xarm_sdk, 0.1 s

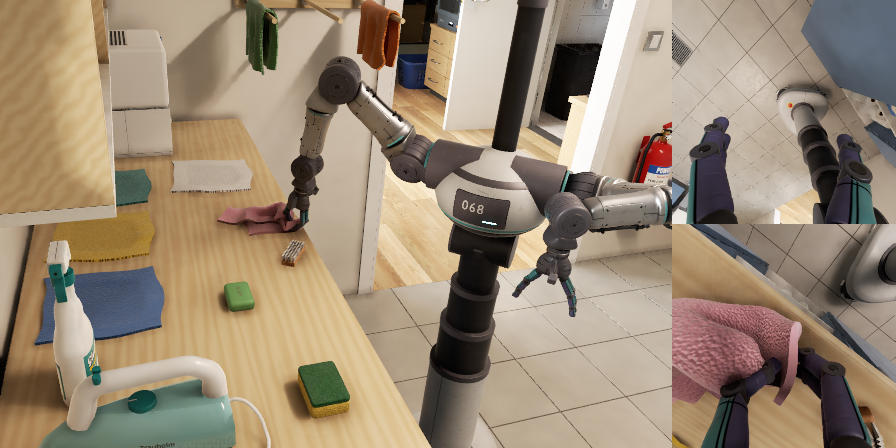R 90 -449 18, -2 -20 -98, 8 98 -20, 0, tips 0 -5 95, 8 6 96, -8 6 95. L 276 170 130, 0 0 -100, 0 -100 0, 83, tips 0 50 96, 8 -49 97, -8 -49 97. Camera 1260 206 740, -80 -37 -47, -45 89 6
right.set_servo_cartesian([90.4, -448.7, 17.9, -168.3, 0.0, 175.1])
right.set_gripper_position(0)
right.move_thumb(0.0, -5.4, 94.9)
right.move_index(7.6, 5.5, 95.7)
right.move_middle(-7.6, 6.1, 95.4)
left.set_servo_cartesian([275.7, 170.3, 130.1, -180.0, 0.0, 0.0])
left.set_gripper_position(850)
left.move_thumb(0.0, 50.0, 96.0)
left.move_index(7.6, -49.3, 96.7)
left.move_middle(-7.6, -49.3, 96.7)

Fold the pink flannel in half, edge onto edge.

right.set_servo_cartesian([90.4, -448.6, 17.7, -168.3, 0.0, 175.1])
right.move_thumb(0.0, 14.8, 80.7)
right.move_index(7.6, -11.0, 86.6)
right.move_middle(-7.6, -10.0, 86.8)
